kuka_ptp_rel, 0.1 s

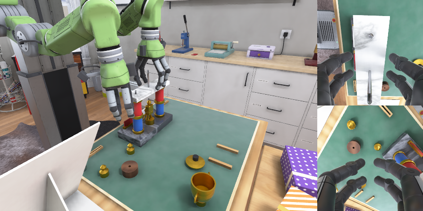R joints -1 9 50 50 52 -131 -81, 597 -169 173, 10 8 -99, -67 75 -1, 14, tips 18 -16 145, 18 14 145, -18 15 145, -18 -15 145. L joints -21 12 57 41 55 -141 -104, 556 16 200, 0 -1 -100, 100 1 0, 62, tips 18 40 146, 18 -39 146, -18 -39 147, -18 39 147. Torso joints 825. Base. Camera 935 -497 424, -50 74 -45, 83 56 -1

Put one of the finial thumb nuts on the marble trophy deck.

R: PTP_REL {A1 0.32, A2 -2.03, A3 -2.18, A4 2.43, A5 -1.50, A6 0.89, A7 -9.48}
R: GRIP(20.3)
R: SET_thumb({thumb_x 0.0, thumb_y -3.3, thumb_z 1.0})
R: SET_index({index_x 0.0, index_y 4.7, index_z 1.8})
R: SET_middle({middle_x 0.0, middle_y 3.6, middle_z 2.2})
R: SET_ring({ring_x 0.0, ring_y -4.1, ring_z 2.2})
L: PTP_REL {A1 0.19, A2 0.22, A3 2.76, A4 -1.89, A5 1.97, A6 -2.06, A7 2.48}
L: GRIP(67.8)
